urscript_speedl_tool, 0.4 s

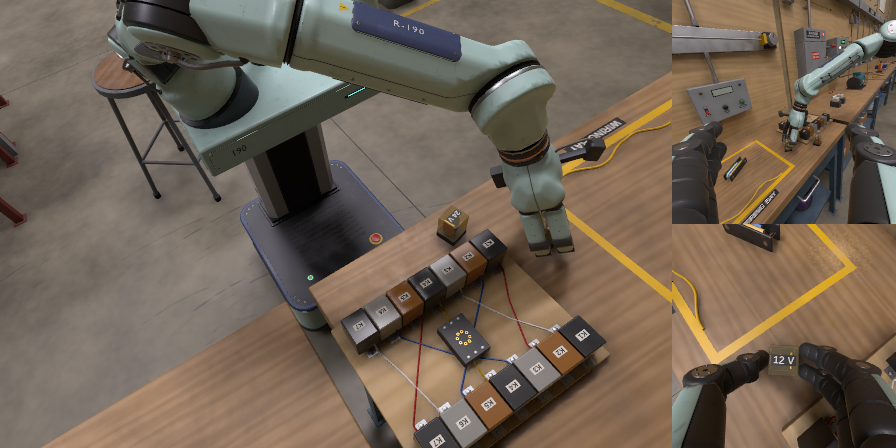R 259 572 373, 41 91 -6, -15 0 -99, 36, tips 0 -30 177, 15 28 178, -15 30 178. L 317 309 707, -21 15 -97, -97 9 22, 152, tips 0 92 177, 15 -91 178, -15 -91 178. Camera 1513, -11 81 58, 99 13 0

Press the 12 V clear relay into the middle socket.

speedl(in_tool([0.000, 0.000, 0.000, 0.00, 0.00, 0.00]), a=5) # right
rq_move(226) # right
set_thumb([0.000, 0.016, -0.005]) # right
set_index([0.000, -0.011, -0.003]) # right
set_middle([0.000, -0.022, -0.004]) # right
speedl(in_tool([0.000, 0.000, 0.000, 0.00, 0.00, 0.00]), a=5) # left
rq_move(0) # left
set_thumb([0.000, 0.000, 0.000]) # left
set_index([0.000, 0.000, 0.000]) # left
set_middle([0.000, 0.000, 0.000]) # left
